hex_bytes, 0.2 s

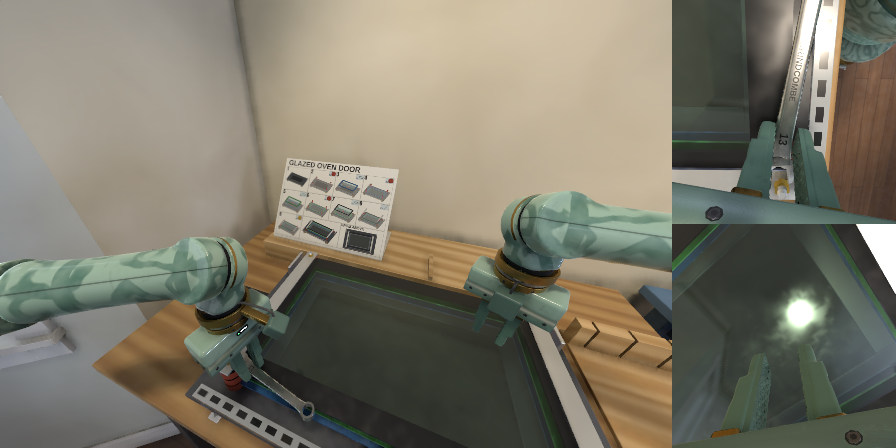R 263 348 241, 0 100 0, 69 0 -72, 24. L -145 397 208, 8 100 -4, -54 1 -84, 16. Base. Head 0 30. Camera 536, 0 50 87, 100 0 0

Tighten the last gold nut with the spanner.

800800800800800800C857FE804854800800800FEE800800800800800
